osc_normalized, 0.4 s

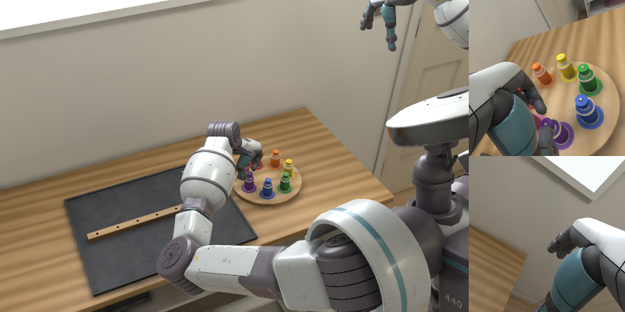R 695 -401 531, 0 0 -100, 99 -14 0, 119, tips 21 -14 152, 30 130 154, 6 130 155. L 768 -7 83, -5 1 -100, -47 88 3, 12, tips 24 -35 133, 26 -81 135, 9 -54 91. Camera -356 694 1272, 66 -38 -64, -49 -87 1

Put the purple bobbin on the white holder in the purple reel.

[0.000, 0.000, 0.000, 0.000, 0.000, 0.000, -1.00, 0.000, 0.000, 0.000, 0.000, 0.000, 0.000, 0.000, 0.000, 0.000, -0.010, 0.045, 0.351, 0.010, -0.030, 0.215, 0.74, 0.000, 0.021, 0.006, -0.003, -0.025, 0.001, 0.005, 0.000, 0.006]
